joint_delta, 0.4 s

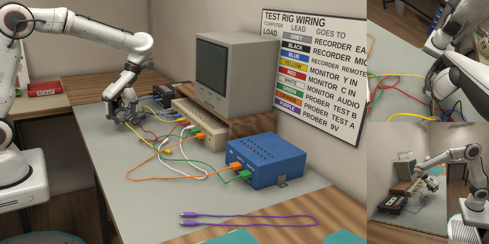R joints -3 15 97 -46 121 146, 487 -24 41, 14 -14 -98, -99 2 -14, 0, tips 25 58 154, 27 73 157, 9 64 89, -15 60 80, -31 60 72. Torso joints 355. Base. Camera 223 -1093 519, 39 83 -40, 90 -43 0

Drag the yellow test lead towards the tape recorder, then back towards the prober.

R444463558512510521501t503524485i505476483m500499501r500501500l501500500
